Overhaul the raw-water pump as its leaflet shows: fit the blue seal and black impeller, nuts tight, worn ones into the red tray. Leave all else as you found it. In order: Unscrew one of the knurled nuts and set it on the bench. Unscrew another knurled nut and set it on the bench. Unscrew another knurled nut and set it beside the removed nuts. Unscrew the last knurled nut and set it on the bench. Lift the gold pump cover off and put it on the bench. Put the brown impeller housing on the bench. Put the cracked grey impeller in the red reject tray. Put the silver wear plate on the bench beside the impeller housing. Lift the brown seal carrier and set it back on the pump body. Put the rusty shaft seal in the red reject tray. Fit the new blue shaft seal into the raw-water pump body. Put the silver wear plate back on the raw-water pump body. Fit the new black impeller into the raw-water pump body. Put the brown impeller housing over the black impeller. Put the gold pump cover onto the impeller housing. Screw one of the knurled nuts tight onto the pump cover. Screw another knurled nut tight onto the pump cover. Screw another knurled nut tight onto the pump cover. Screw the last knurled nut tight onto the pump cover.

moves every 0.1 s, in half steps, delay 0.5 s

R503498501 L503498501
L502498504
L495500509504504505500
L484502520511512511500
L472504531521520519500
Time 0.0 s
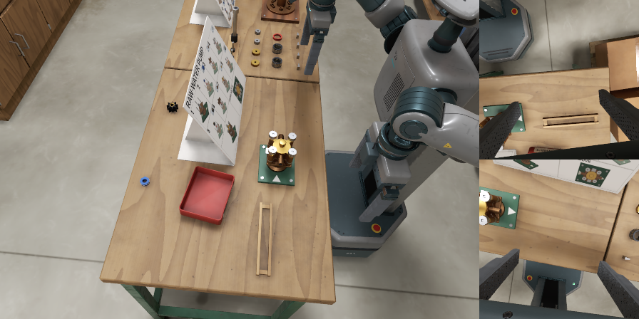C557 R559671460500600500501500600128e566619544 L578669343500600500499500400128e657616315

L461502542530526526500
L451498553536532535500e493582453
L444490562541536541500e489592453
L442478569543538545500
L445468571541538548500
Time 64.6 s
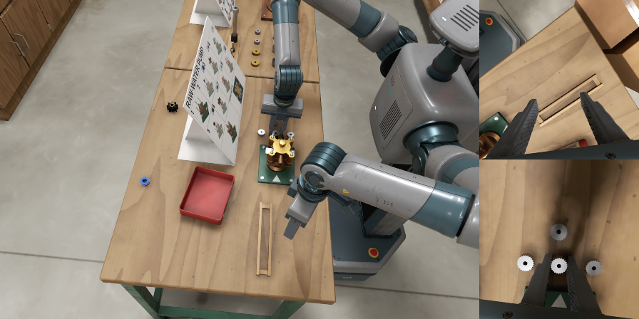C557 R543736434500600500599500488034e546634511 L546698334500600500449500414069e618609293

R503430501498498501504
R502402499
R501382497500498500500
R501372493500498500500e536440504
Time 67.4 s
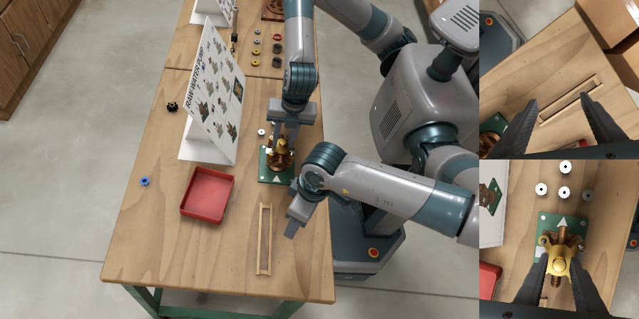C557 R543708403500600500600500493021e551621485 L546698334500600500449500414069e618609293

R503446503 L502496506500502500500
R503414507e522464510 L502492530500518500500
R502396521e528456521 L501484560500534500500
R503398549e529458549 L501476595500546500500e450486531
R503412581e528466577 L498468620500552500500e435490536
R505442611e521482604 L498466635500552500500e422500537
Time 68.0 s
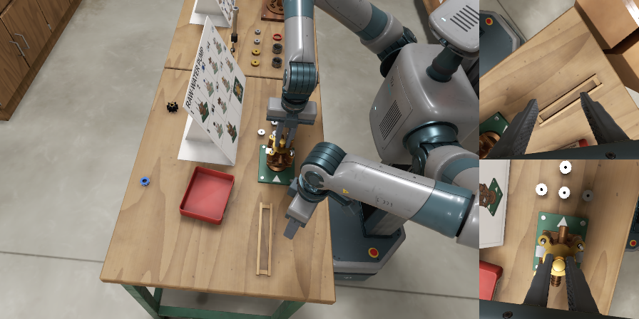C557 R543703403500600500600500493021e552620486 L546698334500600500448500415069e618609293

R504474628e517496619 L496466642500554500500e412506539
R504506635e515510624 L497470644500554500500e402516541
R504526635e513522625 L497472644502554499500e391526545
R506544630e513532620 L500480645502552499500e389526555
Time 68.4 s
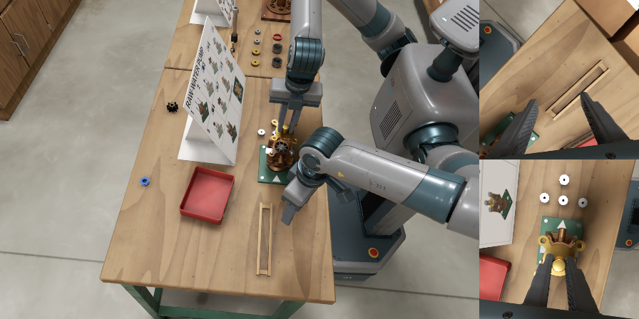C557 R543689409499600500600501493021e557613493 L546695347500600500431500428069e612606298

R508556622e513538614 L498486642502552499500e388528564
R506558608e510540598 L498502626503546501500e402522567
R506554593e510538582 L500514608503540501500e418518562
R504550578e510538572 L501526591503536501500e414542549
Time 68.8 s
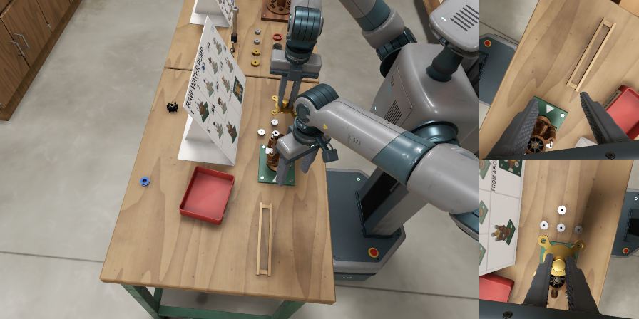C557 R543689433499600500600501493021e560613514 L544689373500600499410500456069e596607305

R505558576e509542570 L502548573502538499500e400582531
R505570580e510550572 L499576555502542499500e389624514
R502588577e505560569 L499598535502538499500e402630504
R502604568e499566559 L500604520e428608499
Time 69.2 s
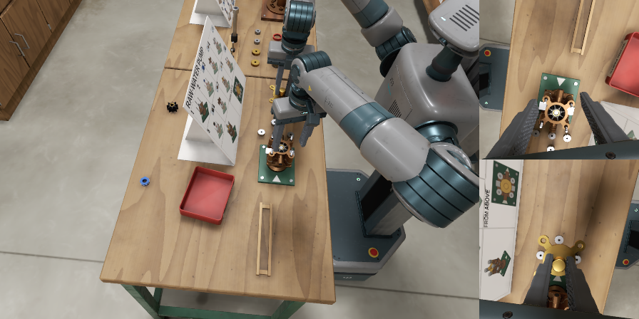C557 R543697449500600500600500493021e562619531 L543689391500600499402499479069e580610316

R505614548e486568538 L503594507502512499500e456576499
R505616528e475566519 L503578503e471554499
R505602513e474556504 L504554498e482536499
R503578503e476544499 L502528499501500502460
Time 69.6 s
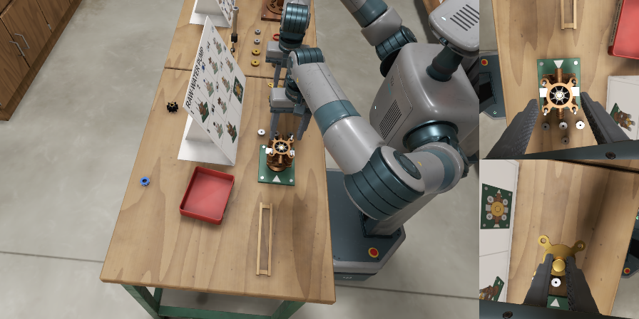C557 R543711464500600500600500493021e564627543 L543703402500600499400500503069e563626320

R503548501e484528498 L502510499501500502460
L502500499501500502460
L502500499500500500490
R502500499 L502500499500500500490
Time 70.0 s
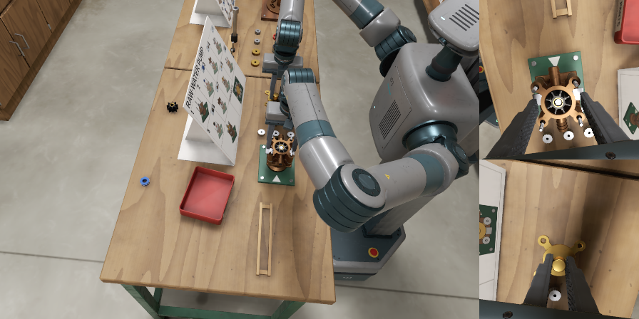C557 R543730469500600500600500493021e561637548 L543715403501600500400501507069e557636320

L502500499500500500490
hold
hold
L502474499
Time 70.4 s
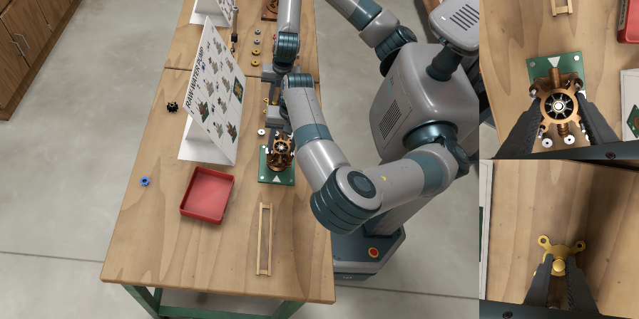C557 R543734469500600500600500493021e559641548 L543716403500600500400500507056e557637320

L502448499
L501418502e519466499
L502400499
L504390490e542434496
L507382475e554430484
L515392446501500502500e564450456
L523416415e568482429
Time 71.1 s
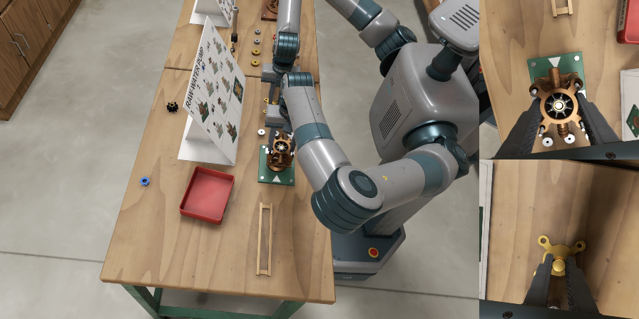C557 R543734469500600500600500493021e559641548 L543710403501600500400501506056e559633320

L527450389e569512406
L530480375e574528396
L531506370e583530398
L531526372e584540400
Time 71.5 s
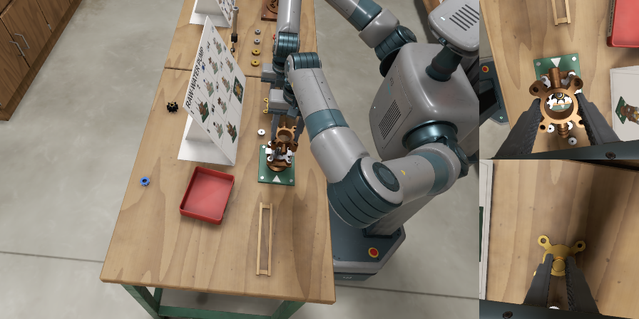C557 R543734469500600500600500493021e559641548 L543695400501600500400501507056e567624317

L531544377
L531556381
L529566386
L528572391e579574424
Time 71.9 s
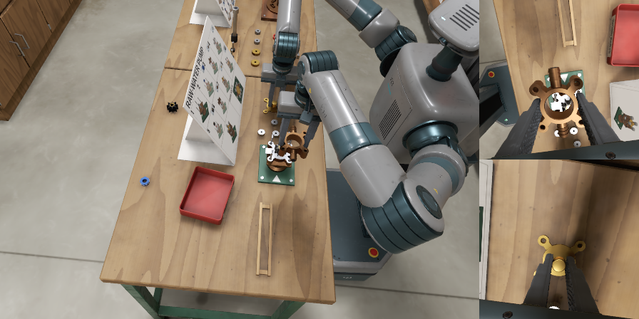C557 R543734469500600500600500493021e559641548 L548687383500600501400500507056e580626301

L527580398e576578432
L526588407
L521600424
L517612441e546564466
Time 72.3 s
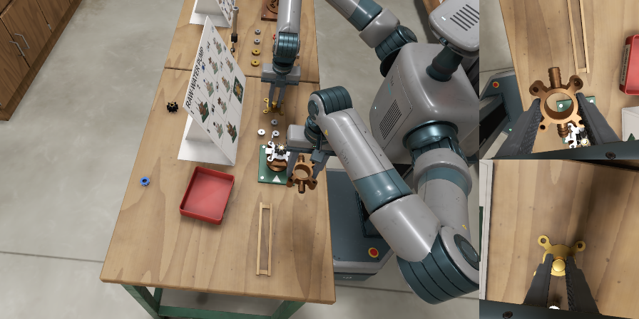C557 R543734469500600500600500493021e559641548 L553696360500600501400500507056e594637285

L511616465e528546478
L508610482e510524492
L505586496e496512500
L504560500e494508500
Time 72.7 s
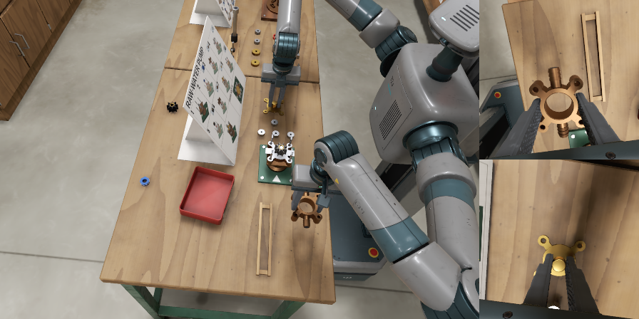C557 R544734469500600500600500493021e559641548 L557709345500600501400500507056e606650274

L503532503e491504504
hold
hold
hold
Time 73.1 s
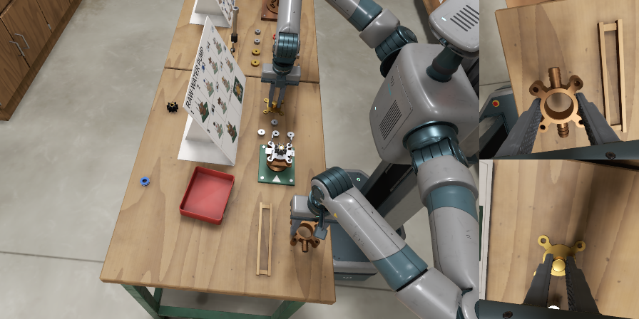C557 R543734468500600500600500493021e559641548 L558731338500600500400500506056e610657271

L503502501500500500511
hold
hold
L501498502
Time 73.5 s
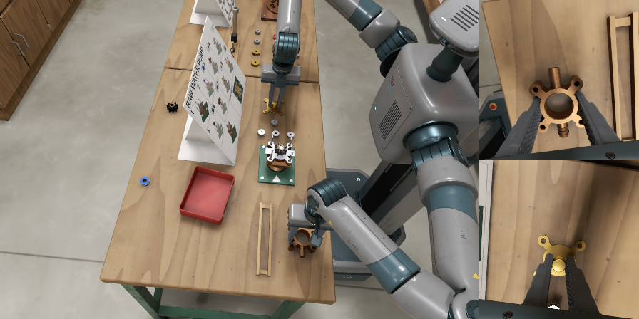C557 R543734468500600500600500493021e559641548 L558735338500600500400500507056e609657271

L501492502
L501470502
L501440502
L500406511
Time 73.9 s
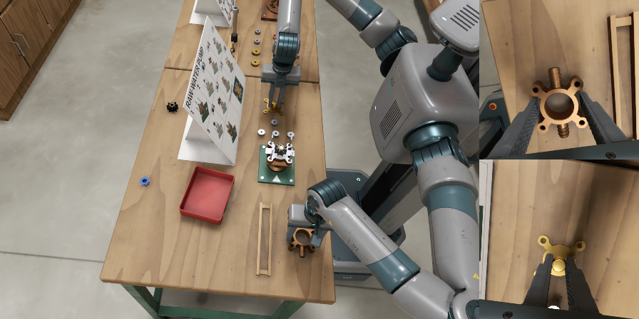C557 R544734468500600500600500493021e559641548 L559736338500600500400500507067e609658271

L497382523498500501483
L492374544e472424531
L488378566
L483390589
L478402604
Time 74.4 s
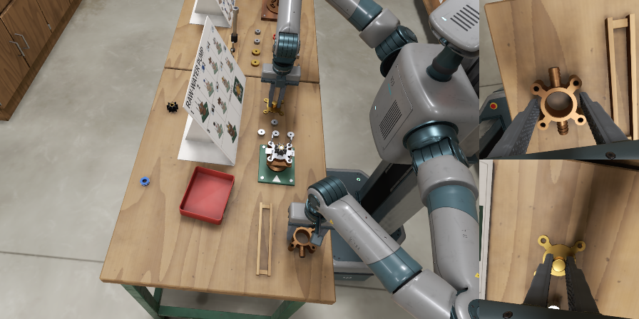C557 R544734468500600500600500493021e559641548 L558728339500600501400500507067e610655272

L479412615e429400584
L477420618
L475428623
L475438627
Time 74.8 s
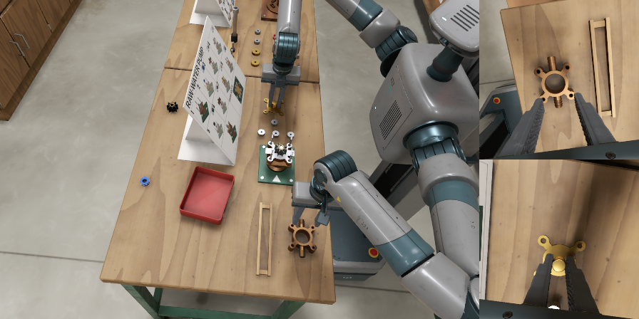C557 R544734468500600500600500493021e559641548 L557710346500600500400500506050e604640278

L473454633e431432609
L474470634e429446610
L476492620
L479512602503500501500
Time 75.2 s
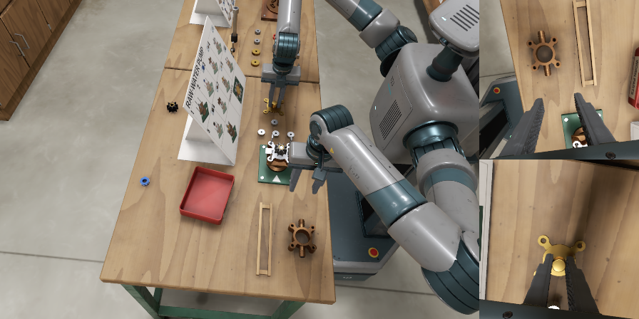C557 R543734468500600500600500493021e559641548 L551694367500600499400500506050e593623293

L483526585e428522560
L487550568e406572535
L489576552e390620517
L492596532e403628506
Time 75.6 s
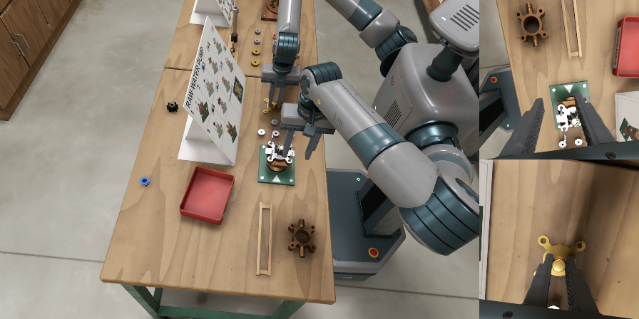C557 R543734469500600500600500493021e559641548 L547689386500600499400500506050e581612312

L496604517e430608499
L500594506e456576499
L503578503e471554499
L504552500
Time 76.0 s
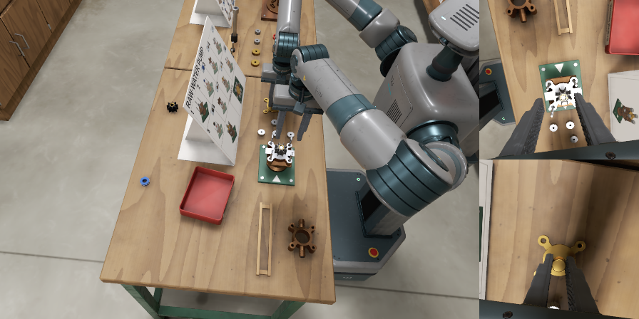C557 R544734469500600500600500493021e559641548 L544696401500600499400500507050e567620320

hold
hold
hold
L500500500500500500460
